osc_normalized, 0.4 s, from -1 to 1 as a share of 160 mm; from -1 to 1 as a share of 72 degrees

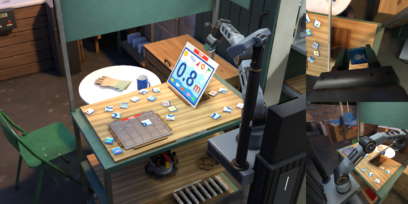R 674 -132 293, 43 14 -89, 33 -94 1, 45. Base. Camera -1133 1214 1419, 73 -38 -57, -47 -88 -1

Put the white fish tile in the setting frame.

[-0.330, 0.450, 0.273, 0.002, 0.003, 0.099, 0.23, 0.000, 0.000, 0.000]
